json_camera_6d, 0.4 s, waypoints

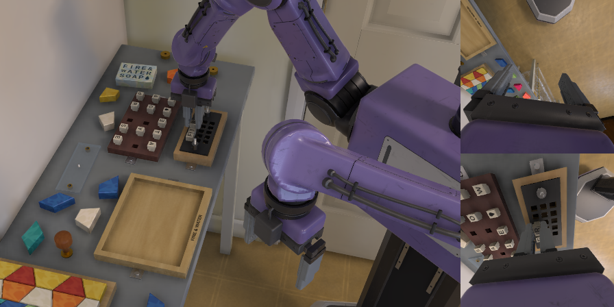R -87 -78 1359, -5 70 71, 97 19 -12, 15. L 70 148 833, -5 70 71, 68 55 -49, 94. Camera 973, 5 -70 -71
{"right": {"position": [-0.087, -0.078, 1.359], "rotation": [0.218, -0.688, 0.692, 0.975, 0.187, -0.121], "gripper": 0.015}, "left": {"position": [0.070, 0.148, 0.833], "rotation": [0.732, -0.459, 0.503, 0.680, 0.546, -0.490], "gripper": 0.094}}

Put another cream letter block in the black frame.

{"right": {"position": [-0.088, -0.073, 1.365], "rotation": [0.221, -0.687, 0.692, 0.974, 0.190, -0.122], "gripper": 0.000}, "left": {"position": [0.070, 0.148, 0.833], "rotation": [0.731, -0.460, 0.504, 0.680, 0.545, -0.489], "gripper": 0.094}}
